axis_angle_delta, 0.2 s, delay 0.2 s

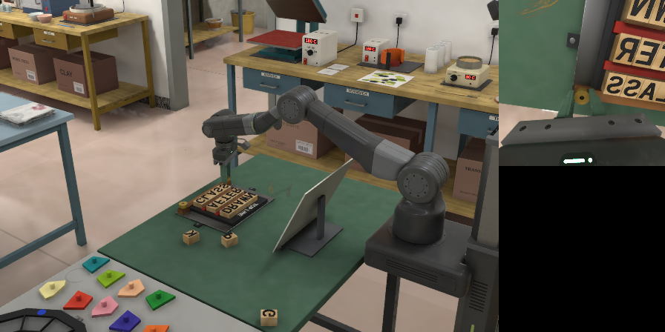R 807 -32 42, 0 0 -100, -26 97 0, 27. Base. Camera -430 1477 1024, 54 -72 -43, -81 -59 -2

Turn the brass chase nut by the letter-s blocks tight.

position: 0.0 0.1 -0.1; rotation: 0.07 0.43 -0.90 0.2; gripper: 4.2
base: 0.0 0.0 0.0
